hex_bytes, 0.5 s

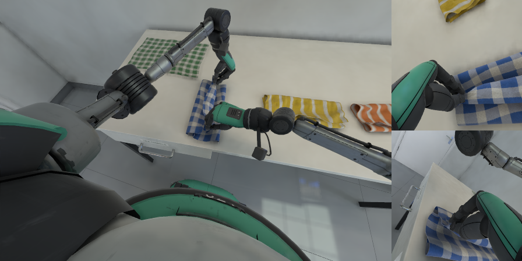R 33 415 232, -40 90 18, -82 -44 37, 0, tips 15 42 124, 22 51 126, 7 46 124, -13 47 122, -28 49 109. L 79 417 464, -38 92 -3, -92 -38 -6, 0, tips 15 -36 125, 21 -49 125, 5 -49 124, -12 -47 122, -28 -49 109. Base. Head 17 54. Camera 1256, -4 89 46, 100 4 0

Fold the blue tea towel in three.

8036E487B79D7F07F6FFF80080080080080080080080080080080080080080080083570588782C80E803FFF800800800800800800800800800800800800800800800800800800800800
